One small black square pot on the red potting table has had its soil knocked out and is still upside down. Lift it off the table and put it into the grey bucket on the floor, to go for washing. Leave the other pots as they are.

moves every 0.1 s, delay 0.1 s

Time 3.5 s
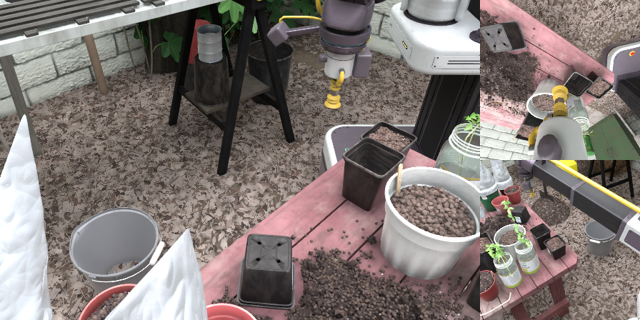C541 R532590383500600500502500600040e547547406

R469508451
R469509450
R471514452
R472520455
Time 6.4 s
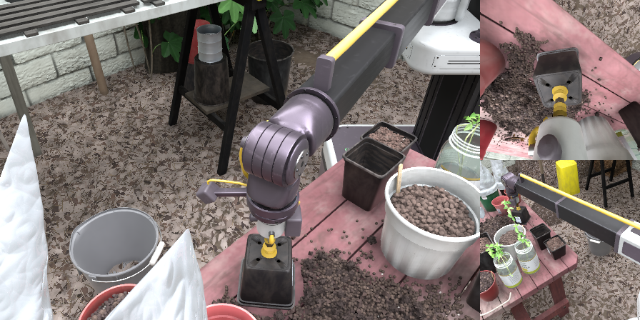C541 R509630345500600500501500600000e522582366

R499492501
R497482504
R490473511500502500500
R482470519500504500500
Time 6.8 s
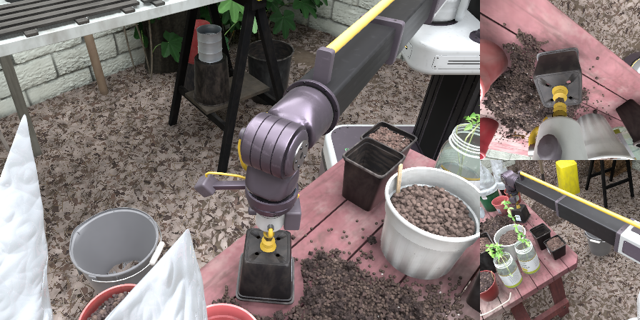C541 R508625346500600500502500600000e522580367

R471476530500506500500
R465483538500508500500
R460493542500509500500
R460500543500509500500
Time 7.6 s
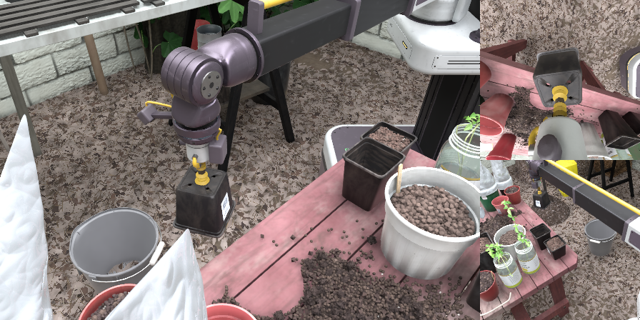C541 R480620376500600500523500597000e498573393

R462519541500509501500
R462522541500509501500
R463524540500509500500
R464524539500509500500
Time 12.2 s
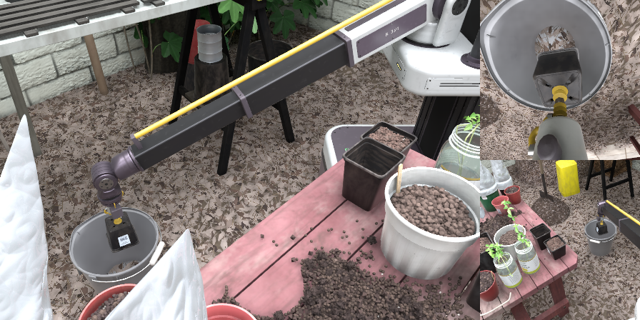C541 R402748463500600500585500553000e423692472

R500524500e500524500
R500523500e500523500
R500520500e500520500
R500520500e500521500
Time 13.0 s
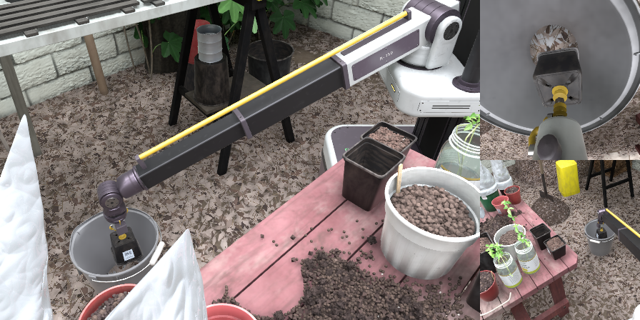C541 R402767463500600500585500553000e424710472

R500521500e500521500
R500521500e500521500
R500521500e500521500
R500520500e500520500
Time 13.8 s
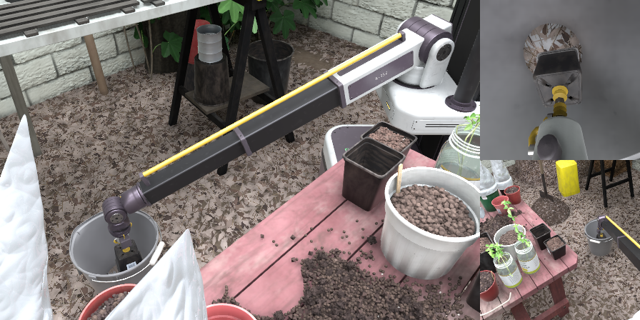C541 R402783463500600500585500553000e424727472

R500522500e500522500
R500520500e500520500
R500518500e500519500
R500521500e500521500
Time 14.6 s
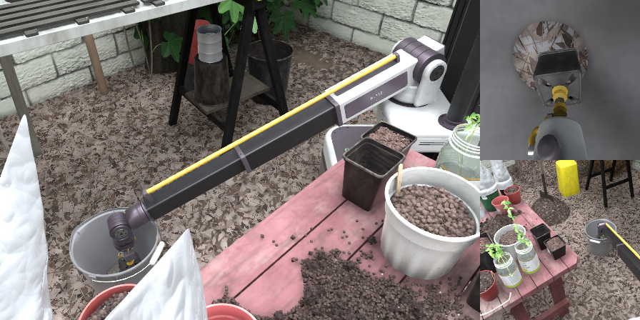C541 R402801463500600500585500553000e424745472

R500517500e499517499
R500513500e500514500
R500509500
R500504500
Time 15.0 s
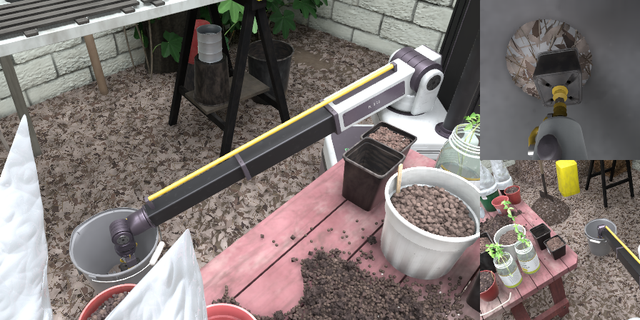C541 R402808463500600500585500553000e424752472

hold
hold
hold
R500503500500501500530
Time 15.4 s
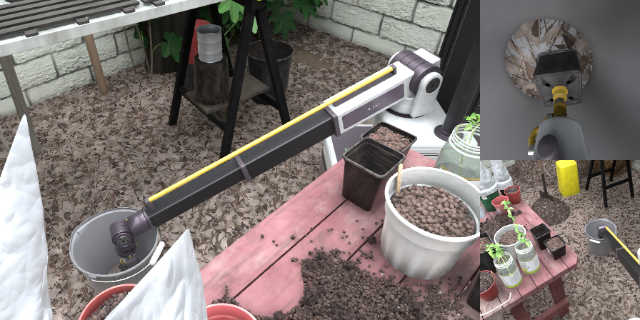C541 R401809463500600500585500553000e424753472

hold
hold
hold
hold
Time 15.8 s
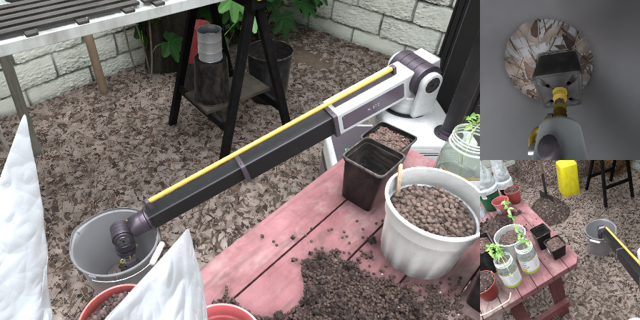C541 R401809463500600500585500552040e423753472

hold
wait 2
R500491500
R500479500
R500465500
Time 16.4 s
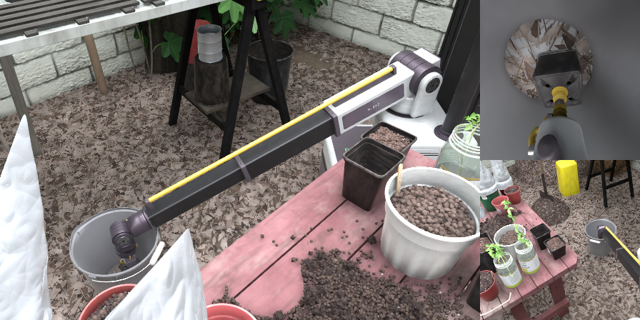C541 R401808463500600500585500552040e424752472

R501458500
R500449500
R500445500
R500442500
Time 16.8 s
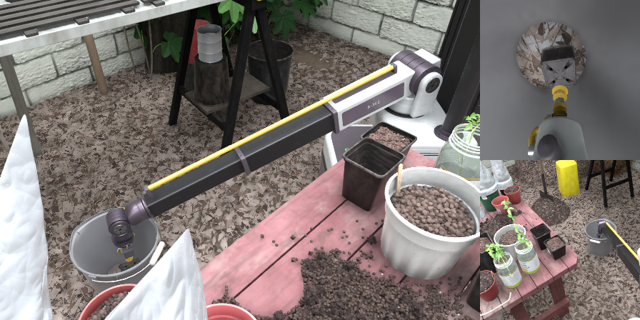C541 R402792463500600500585500552040e424738472

R500443500
R500443500
R500442500
R500443500
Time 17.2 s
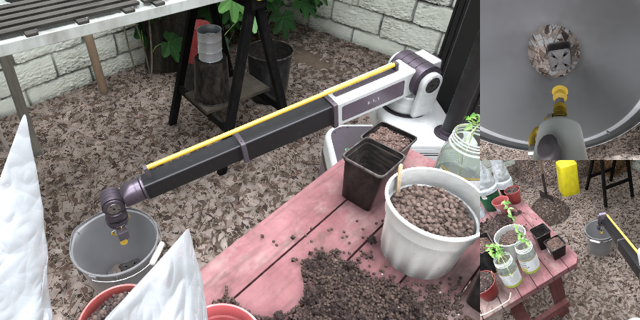C541 R402769463500600500585500552040e424716472

R500443500
R500452500
R500462500
R500478500
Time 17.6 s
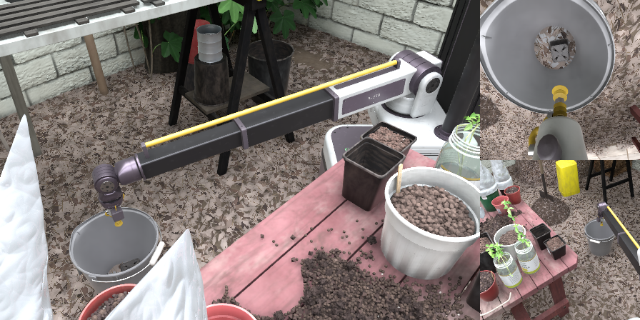C541 R402747463500600500585500552040e425697472

hold
hold
hold
hold
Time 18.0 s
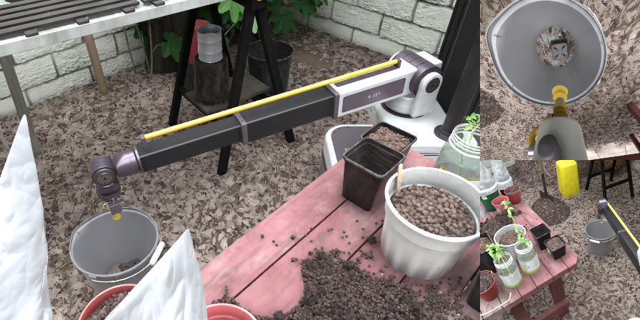C541 R402742463500600500585500552040e425691472

hold
hold
hold
hold
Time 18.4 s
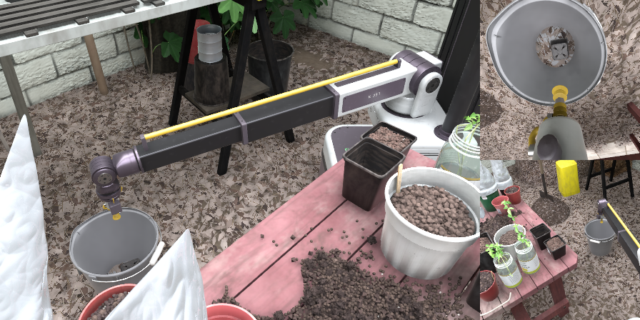C541 R402742463500600500585500552040e425692472

hold
hold
hold
hold
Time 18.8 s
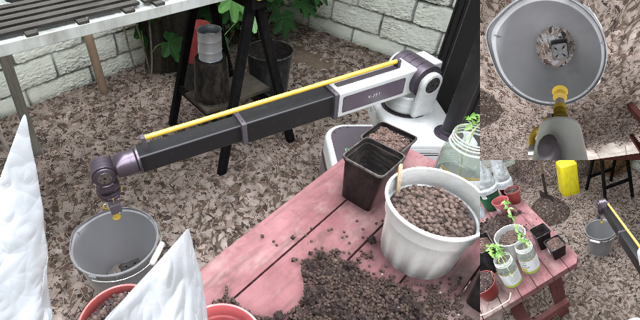C541 R402742463500600500585500552040e425692472

done
